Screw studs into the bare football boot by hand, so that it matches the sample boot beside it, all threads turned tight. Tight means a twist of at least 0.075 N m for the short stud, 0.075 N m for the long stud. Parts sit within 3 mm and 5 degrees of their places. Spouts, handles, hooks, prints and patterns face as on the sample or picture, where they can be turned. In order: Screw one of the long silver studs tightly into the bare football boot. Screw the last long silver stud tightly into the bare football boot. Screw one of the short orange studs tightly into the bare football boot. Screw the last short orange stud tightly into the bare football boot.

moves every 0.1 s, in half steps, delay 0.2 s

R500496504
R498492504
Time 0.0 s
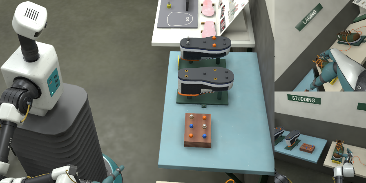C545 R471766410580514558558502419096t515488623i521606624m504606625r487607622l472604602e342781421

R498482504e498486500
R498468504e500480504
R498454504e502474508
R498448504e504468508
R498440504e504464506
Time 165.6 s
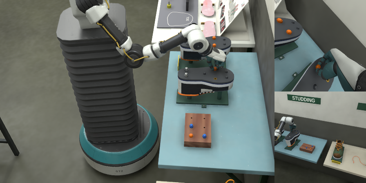C545 R571791573500600501600500508003t514533624i517559626m507544566r490540559l479540553e474770582

R497496503499606501500
R497496503497606503500m500501498r499501499l500501499
R497496503497606503500
R497496503497608503500
R496496504499606501500t504516495r500502499
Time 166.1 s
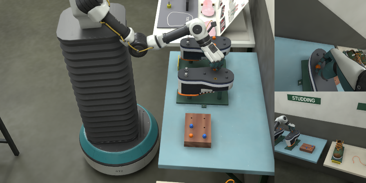C545 R570791573500600501563501422004t515533624i517559626m507545563r490541557l478542551e479770602

R496496504499594501500
R497496503499578501500
R497496503499548501500
R497496503500518500500
hold
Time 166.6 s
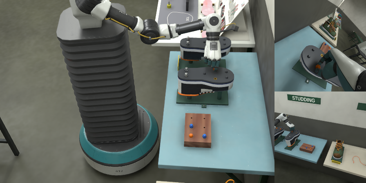C545 R570791573500600500485500401004t515533624i517558626m507545562r490543556l478542551e493756608

hold
R498494504500496500500t502510497i501490497
R498494504500490500500t500502500i500498500
R497494503500480500500t500498500i500502500
R499494501500464500500t500496500i500503499
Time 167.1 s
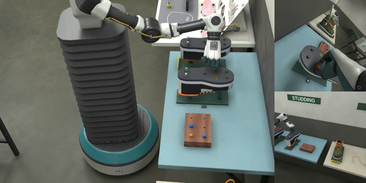C545 R570791573500600500484500401005t516533624i516559626m507545562r490543556l478542551e495754608

R500494503500434500500t500493500i500507499m500500502r500499501l500499501
R499494501500410500500t500495500i499507499r500499502
R497494500500398500500t500498500i499505500m500498507r500498506l501498505
R497494500500394500500i499501500m500498508r500499504l500499503
R499496501500394500500m499499507l501499505
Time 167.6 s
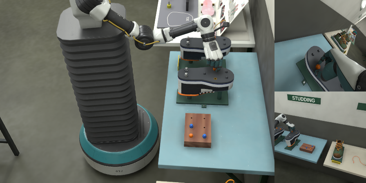C545 R570791573499600500538501407015t515526624i516567625m507545564r490542558l478541552e486764607

R500498503501394499500m499500505r500500502l501499504
R500496503501392499500m500500502l501499504
R499496501500392500500m500501502r500500502l500500502
R497496503500394500500r500500502
R497496503501394499500r500500502
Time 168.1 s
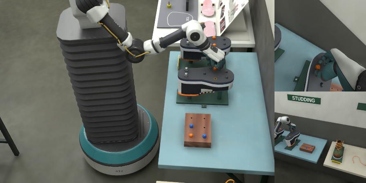C545 R571791573499600500598501479014t516526624i515568625m506543573r490541563l479539559e475772593

R499496501503394500500r500500502
R499496501501394501500
R499496501501394501500r500499501
R497498503503396500500
R497496503501412499500
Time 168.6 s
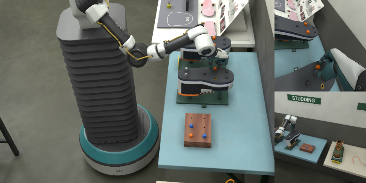C545 R571791573500600499573501569015t516526624i515568625m506544574r490541566l479539559e479764575

R497496503500430500500
R497498503500438500500
R496496504500452500500
R496496501500476500500
R496496501
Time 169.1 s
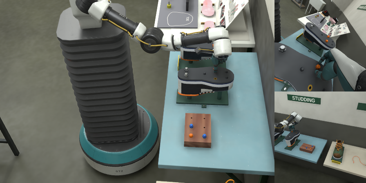C545 R571791573500600500510500599015t516526624i515568625m506544574r490540566l479539559e497745576

hold
hold
R497496503499502499500t500505500i500496500
R497496503499504499500
R497496503500506500500i500496500
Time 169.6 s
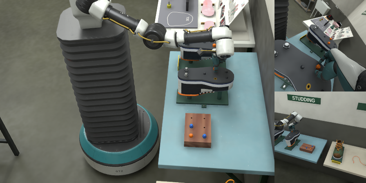C545 R570791573500600500504500600014t516526624i515568625m506544574r490540566l479539559e500740577

R497496503500508500500t499504500i500496500
R497496503500512500500i500496500
R497496503500518500500t499499500i500496500
R497498503500534500500t500499500i500496500
R497498503500552500500t500504499i500498499
